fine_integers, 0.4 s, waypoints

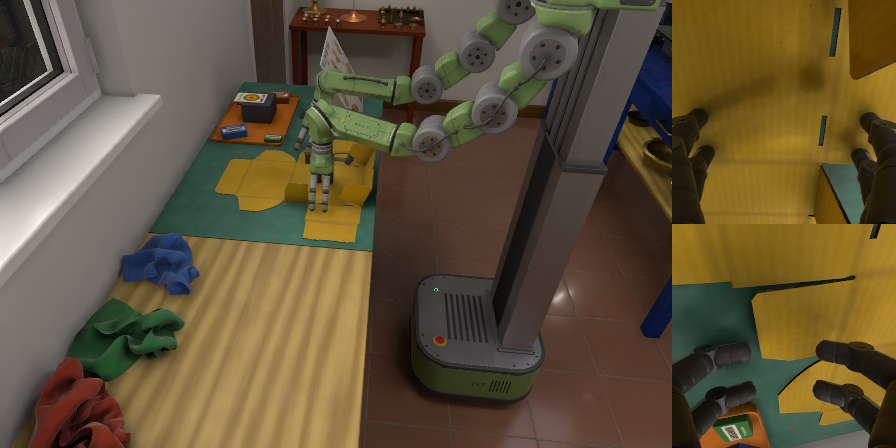R 677 -176 16, 34 16 -93, 0 98 18, 48, tips 18 -32 130, 18 32 131, -18 32 130, -18 -32 130. L 578 70 15, 1 0 -100, 1 100 0, 126, tips 18 73 147, 18 -73 146, -18 -73 146, -18 73 147. Base. Camera 420 1299 877, 7 -78 -62, -99 -11 2
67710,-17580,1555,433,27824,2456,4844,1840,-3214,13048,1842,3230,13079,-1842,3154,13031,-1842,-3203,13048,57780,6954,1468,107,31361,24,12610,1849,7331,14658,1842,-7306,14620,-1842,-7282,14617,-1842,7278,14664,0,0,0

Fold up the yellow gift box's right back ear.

67941,-16103,1238,443,27806,2449,4885,1840,-3218,13040,1842,3260,13036,-1842,3213,13043,-1842,-3260,13061,57629,7039,102,87,31380,30,11539,1690,6917,14816,1842,-7020,14738,-1842,-7098,14673,-1842,7111,14722,-1,0,1
